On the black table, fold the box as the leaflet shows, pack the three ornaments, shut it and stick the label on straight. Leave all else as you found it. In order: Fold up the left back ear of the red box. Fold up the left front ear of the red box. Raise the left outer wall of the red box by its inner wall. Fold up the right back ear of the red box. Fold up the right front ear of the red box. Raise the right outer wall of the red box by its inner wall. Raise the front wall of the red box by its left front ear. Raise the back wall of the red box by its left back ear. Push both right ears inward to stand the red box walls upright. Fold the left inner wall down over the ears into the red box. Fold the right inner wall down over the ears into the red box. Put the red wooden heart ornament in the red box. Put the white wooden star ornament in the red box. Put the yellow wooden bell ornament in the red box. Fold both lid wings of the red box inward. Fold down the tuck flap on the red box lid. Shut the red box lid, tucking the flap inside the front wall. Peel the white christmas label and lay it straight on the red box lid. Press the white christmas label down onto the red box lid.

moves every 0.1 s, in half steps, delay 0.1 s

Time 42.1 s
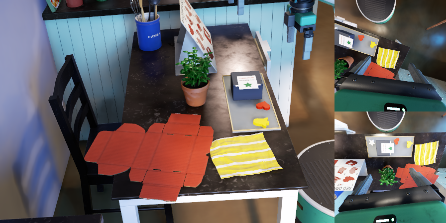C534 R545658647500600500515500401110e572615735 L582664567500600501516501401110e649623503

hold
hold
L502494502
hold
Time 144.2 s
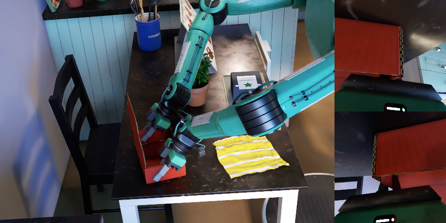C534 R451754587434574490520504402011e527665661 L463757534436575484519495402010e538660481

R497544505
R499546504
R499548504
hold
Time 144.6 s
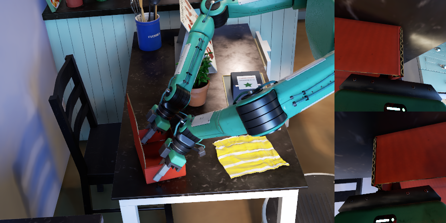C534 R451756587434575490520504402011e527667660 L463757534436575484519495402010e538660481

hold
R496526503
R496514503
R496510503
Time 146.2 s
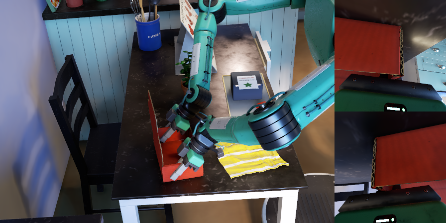C534 R470756588433574495513504401011e527664666 L478757534434574488512495401010e546663471

hold
hold
R499502508506506501515 L504500501494502501516
hold
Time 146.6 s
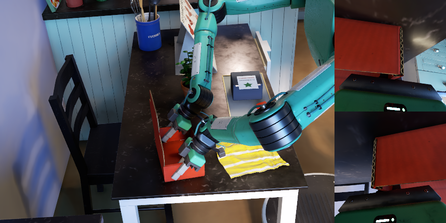C534 R470756588433574495513504401012e527664666 L479757534435575488512495401015e546663471

hold
hold
R504498501 L506498501
R527472502 L529472506
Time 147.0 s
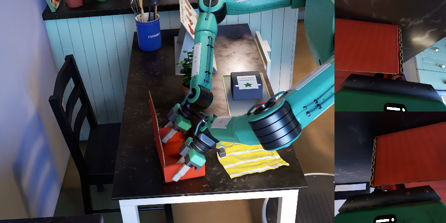C534 R470756588433574498511506401026e527664665 L479756534435575487512493401026e546663471

R551442505 L548442511e512474482
R543412506e497442523 L540418509e513458480
R527402508500500500540e499434522 L523414507500500502540e512458484
R537414521500500500540e505442534 L522422513500498500540e509460489
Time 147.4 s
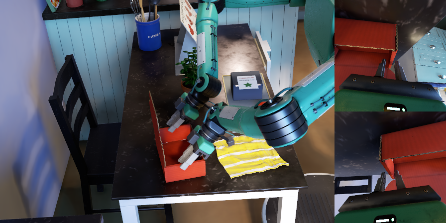C534 R478739589433574498511507401027e527652670 L487741536434574487512493401031e549655466

R561436534500500500540e508452541 L534434524500500498538
R581464545500500500525e509470547 L550454539497504496500
R592484552e509484547 L565476547497508492500
R594496553502500500500e508492543 L570492555498510488500
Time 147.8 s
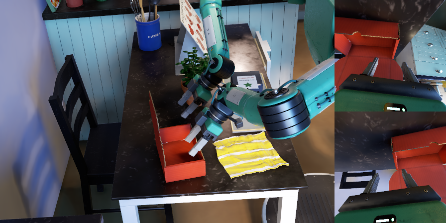C534 R492730596433574497511506401066e528645677 L495731542435575488510492401069e549651466

R594504551502496498500e510500543 L574504554498512484500
R589504546503484493500e513492551 L572504554498512484500
R585504543507472489500e518484554 L571502557498512484500
R581504541506468487500e522482553 L569504559498514484500
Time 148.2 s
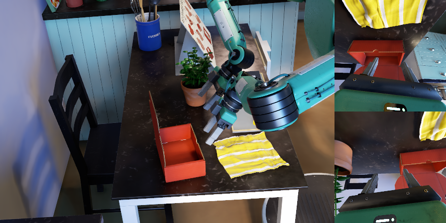C534 R514730607436577491523508403074e532642690 L513732555445583493499490400069e542650474

R579504543506466485500e526478557 L565504561498514484500
R574502550506466485500e532476572 L564502564498512484500
R569504559506466485500e545500593 L562504566498512486500
R560504566506466487500e560514613 L556504571498512486500
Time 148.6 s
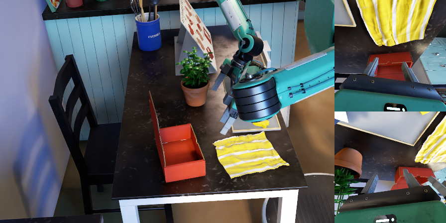C534 R530731618449583480548509413074e539639707 L526733569454589496488490401069e534651487

R551502574506466487500e580524622 L554504571498512484500
R541502577506466485500e599528627 L554504571498514484500
R536502580506466485500e612526620 L554504571498514484500
R534502580506466487500e618522609 L554504571500512484500
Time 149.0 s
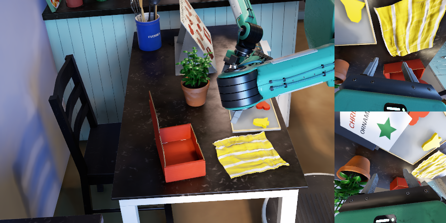C534 R539732635464589472569506428074e560645734 L538734585464593499477490403069e527653503

R532500580506466487500e619522588 L552502571500512484500
R532500580506464487500e621524574 L552502569498514484500
R534500580506464487500e616516560 L554504567498514486500
R539502577506464487500e605514546 L554504569500512486500
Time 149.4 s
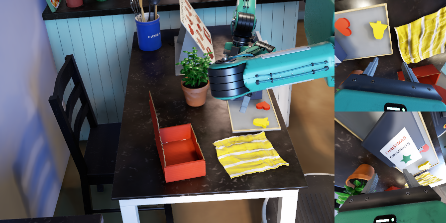C534 R545732651478592469584502446074e580648748 L548735599474597500467491406069e524656516

R547502574506464487500e600518534 L554502569500512484500
R553504573508466487500e592514525 L554502567498514484500
R556506571508466487500 L554504567498514484500
R560506566506464487500 L552502569500512484500
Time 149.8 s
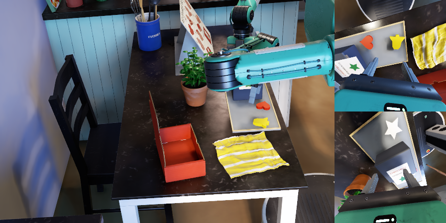C534 R556733670497596471596494472074e608652758 L561736617487599500456495410069e522661538

R564508566506464487500 L552502567500512486500
R566506565506464487500 L554502567498512486500
R561506560507468489500 L551502563498512486500
R538504537505480493500 L532500538
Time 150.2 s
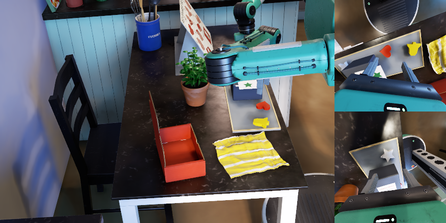C534 R569735683511596475599487495074e622654759 L571736630497600500449498414069e524665550

R514500510 L510498511502502498500
hold
hold
hold
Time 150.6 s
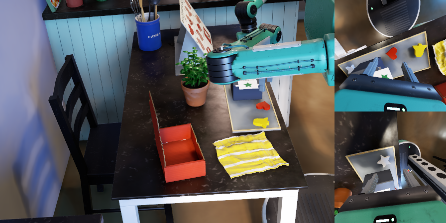C534 R572735686515596477599485500074e627654760 L573736633500600500447500415069e525667555

R502498500500500500500 L504500499
L504500497
L503500495
hold
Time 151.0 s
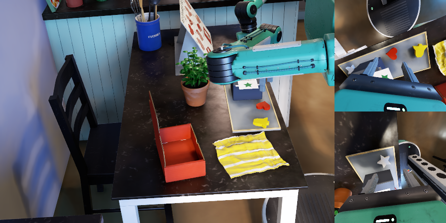C534 R572735686515596477599485500074e627654760 L574736633500600500447500415069e525668555

hold
hold
R492534497513500508495 L497538494500486500495
R481570495529502516500 L493576491500474500500
R483584496531502520500 L495586491500480498500e509550495
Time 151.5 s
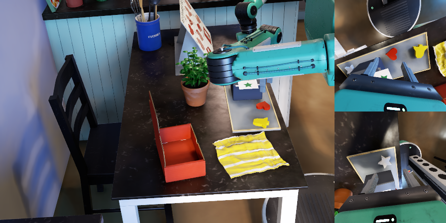C534 R571738686512597481599487499069e624654759 L573740633500600500451500413064e526670555

R490578501527502520500e432524491 L499574496e508536501
R500560502518500512500 L504556499500498500500
R504542499507500505500 L504538499
R502522500 L502520498
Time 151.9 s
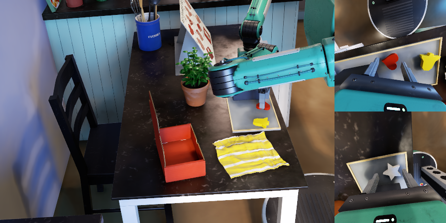C534 R568755686501600500600499497069e608658758 L572756632501600499459500409064e527679554

hold
R502498498
R502498498500500500460 L502498500502500502460
R502498498500500500460 L502498500502500502460
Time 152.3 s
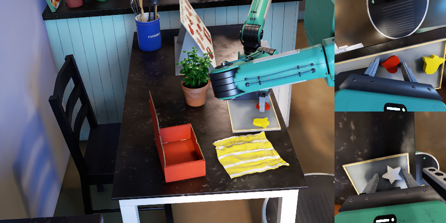C534 R568758686500600500600500497069e606659757 L572759632501600500459500409064e528680554

R502498500500500500460 L502498498500500500460
R502498500500500500490 L502498498500500500490
R502498498500500500490 L502498498500500500490
R502498498500500500490 L502498498500500500490
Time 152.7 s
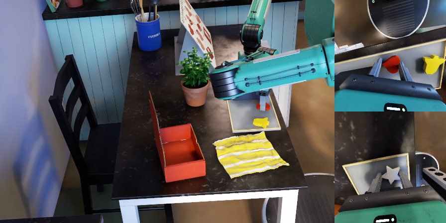C534 R568759686500600500600500497050e606659757 L572759632500600500459500409048e528680554

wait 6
R501498496 L500498498
R501496494
hold
hold
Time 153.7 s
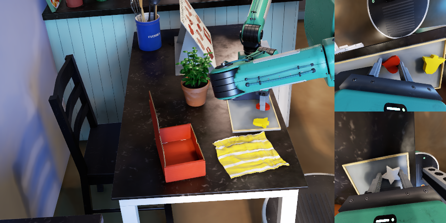C534 R568758685500600500600500497050e606659757 L572759632500600500459500409048e528680554

L502498498
R502492498498500498500 L502490498
R503456495487500492500 L502452498
R505418493476498485500 L500410498
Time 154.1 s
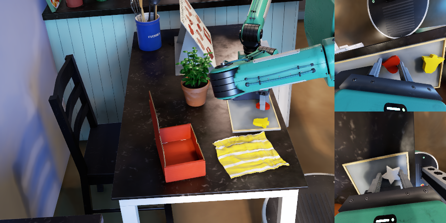C534 R568755685503600496600497497050e609658758 L572755632500600500459500409048e527678554

R507400491471498482500 L497390494500498500500e485438492
R502400486473498482500 L488396486500496500500e485438482
R480418471482498488500 L458430463500490500500e485452450
R455442454493498495500 L429466443500484500500e486472417
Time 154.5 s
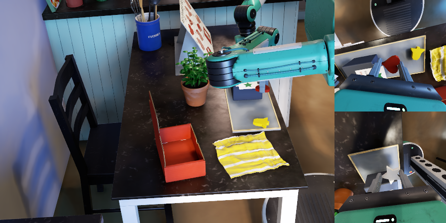C534 R568736683513597479599486500050e620654759 L570735630500600501461501408048e525668551

R437472440 L414488431500484500500
R432494433 L411498430500484500500
R439502426 L414500433498482500500
R450502420e383496460 L416500433498482500500
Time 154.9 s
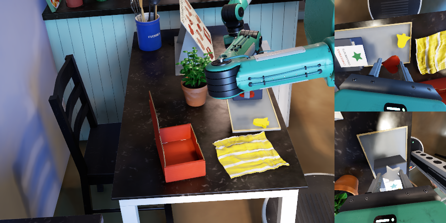C534 R555732670515596478599484501050e600653756 L551733615501600501474501404048e523664531

R467500412507502505500e382494450 L416500433500484500500
R481500406514502510500e380494438 L416500431500484500500
R486500403516500512500e381496428 L414500431500484502500
R489498405514500510500e385494413 L414500431500484502500
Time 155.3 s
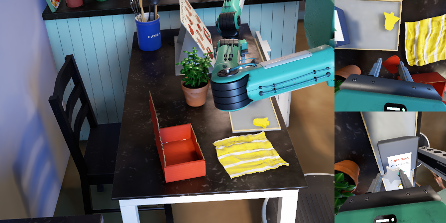C534 R547732648510598486599490499050e568651740 L529733599501600500487500401048e526661508

R489498407514502510500e392494406 L414498431500484500500
R491498406514502510500e398498393 L416498433500484500500
R491498404516500510500e402496380 L414500433500482502500
R487498405514500510500 L414500433500482502500
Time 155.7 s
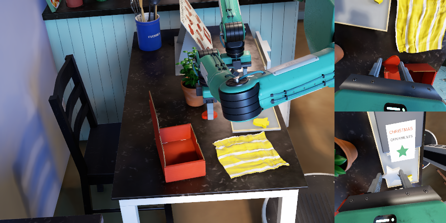C534 R544732627503600497600497497050e545650717 L510734584500600501500501400048e530660495

R473500411507498507500 L416500431500484500500
R456500419503492504500 L414500433498484500500
R434498437500490500500 L414500435498484502500e508498483
R419498455498492500500e481500454 L419508439500484502500e506500487
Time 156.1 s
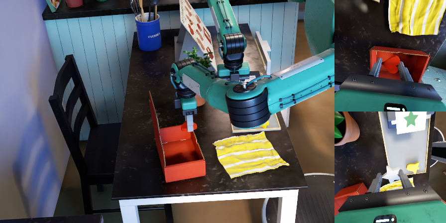C534 R537732611500600501600500501050e535651701 L493734571501600500511500401048e533660490

R410498466498492500500 L434538451500488502500
R409498470500490502500 L457570470
R406500481500490502500 L482590486498498500500
R404498495498490500500 L496590499e497548523
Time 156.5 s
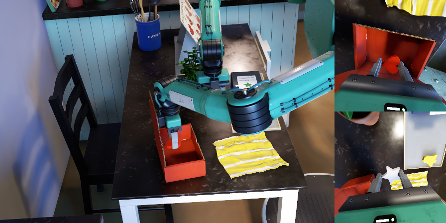C534 R517732603500600501600500508050e532651691 L480745561500600500518500402048e534663489

R404500507498492500500 L502572502e497538521
R405500513500492502500 L505548503500500502510e498526514
R405500515500490502500 L504522501500500502508e499516508
R413498514500492502500 Le499504504
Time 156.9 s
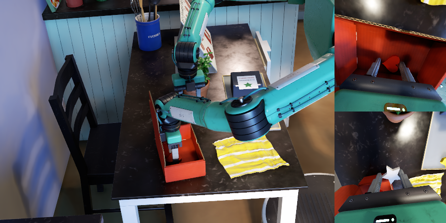C534 R495732605501600501599499515050e530653687 L480759561500600500519500402057e533671492

R447498510500496502500 L502498502
L502498502
hold
hold
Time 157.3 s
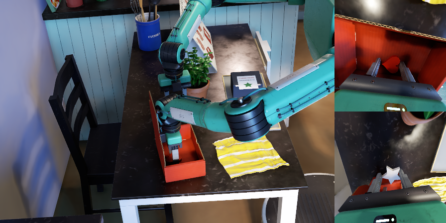C534 R485733606500600501598500518050e529654684 L480760561500600500519500402056e533672492

R502500502
hold
hold
hold
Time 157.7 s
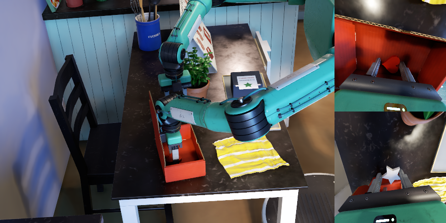C534 R485733607500600501598500517050e529654684 L480760561500600500519500402056e533672492

hold
hold
L502498502
R503498504
L502496502
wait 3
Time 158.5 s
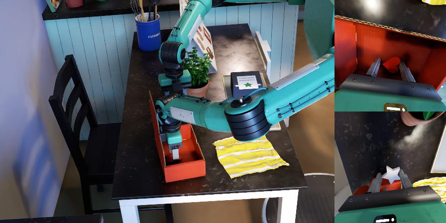C534 R485733607500600501598500517050e530654685 L480759561500600500519500402056e533671492

L504452501
L506404501500500500515
L512384500e501442480
L527394502
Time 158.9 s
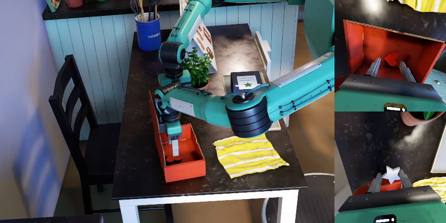C534 R485733607500600501598500517050e530654685 L481746561500600500519500402068e534667490

L557426504500504500500
L588460506500506498500
R502498500 L606482505500510498500e520490467
L612496508500512500500e518496471
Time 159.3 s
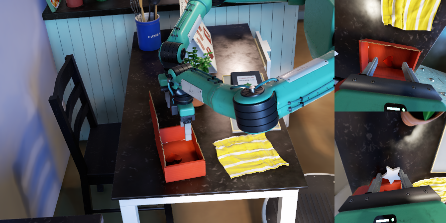C534 R485733607500600501598500517050e530654685 L498732562500600500514500401071e538658481

L613504514500514500500e513502480
R501498496498498500500 L610506523500514498500e505510493
R498498460498492500500 L603504540500514498500e490512518
R495502424500484500500 L597504557500514498500e477512538
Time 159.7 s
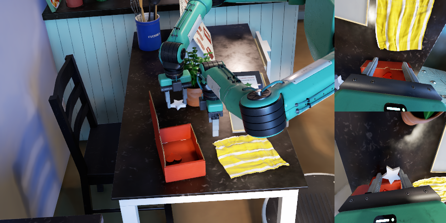C534 R485733605500600500598500519050e529654685 L518733566500600500505500400071e540658478

R495502404502482500500 L590504566500514500500e469514551
R494502402500482500500 L588506568500514500500e465514564
R495510408498484502500 L589504570500514500500
R496524418498486502500e499526409 L589502572500514498500
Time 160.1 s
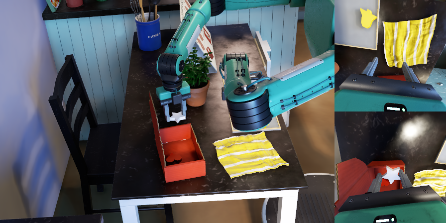C534 R483734585501600501595499532050e527656666 L538734581500600500494500400071e533661488

R498552446e504534431 L589504572500514498500
R501576476 L587504571500514500500
R501584496 L587504573500514500500
R502576502 L582504567502512500500
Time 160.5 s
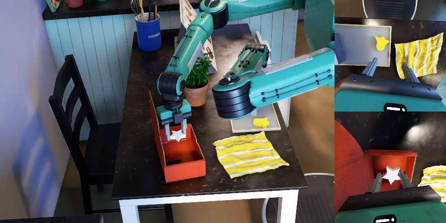C534 R483749574500600501593499536050e528667651 L559736598500600500482500402071e525667514

R502558502 L552502541502508500500
R502540500500500500510
R502518498500500500508 L502498500
R502504500
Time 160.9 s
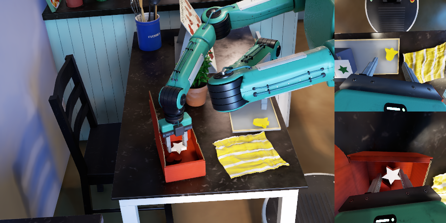C534 R483759574501600500593499536058e529673648 L566736603500600500479500402071e524669522

hold
hold
hold
hold
R502452500e495468509 L500504500500514500507
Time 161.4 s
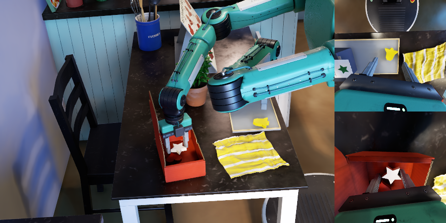C534 R483759575500600500593500536058e529673649 L566736603500600500479500402071e524669522

R502406502500500502470e488440518 L500510500500530500500
R501388510e487436524 L500510502498536500500
R499394520e492442531 L500510502498536500500
R491406540495502497500e495456549 L500512502500536500500
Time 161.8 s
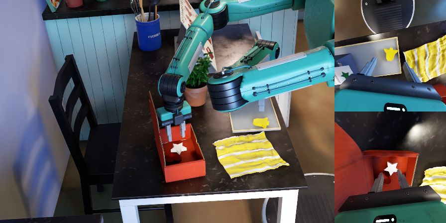C534 R482740576499600500593501536028e527659655 L565738603500600500459500409078e524668523

R486424559489504495500e498468571 L500512502500536500500
R485444567479508493500e503490591 L500512502500536500500
R487454564468510490500e510504602 L500510502500536500500e499488504
R484460561464512491500 L500510500500536500500
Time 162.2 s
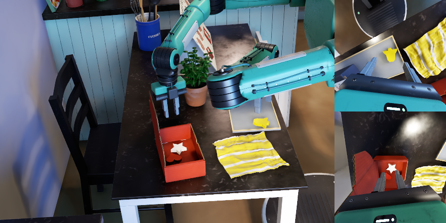C534 R480726586502600492594501533028e527655668 L565741604500600500438500422078e524667523

R478460558464512491500 L500510502500536500500
R464470547466512489500 L502512500500536500500
R446474536466512489500 L500510500500536500500
R432486518464512491500 L500510498500534500500
